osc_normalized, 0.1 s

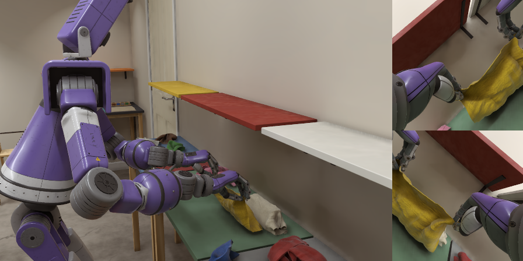R 507 -253 136, 67 0 -75, 72 24 65, 0, tips 15 41 122, 20 55 124, 4 55 124, -13 52 121. L 506 -28 137, 66 0 -75, -73 24 -64, 0, tips 15 -37 125, 22 -49 125, 4 -47 126, -12 -47 122. Base. Camera 17 -1287 605, 31 93 -22, 95 -32 -2

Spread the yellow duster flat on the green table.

[-0.059, 0.002, -0.044, -0.002, 0.047, 0.000, 1.00, 0.000, 0.000, 0.000, 0.000, 0.000, 0.000, 0.000, 0.000, 0.000, 0.000, 0.000, 0.000, -0.060, 0.005, -0.045, 0.005, 0.047, -0.001, 0.99, 0.000, 0.000, 0.000, 0.000, 0.000, 0.000, 0.000, 0.000, 0.000, 0.000, 0.000, 0.000, 0.000, 0.000, 0.000]
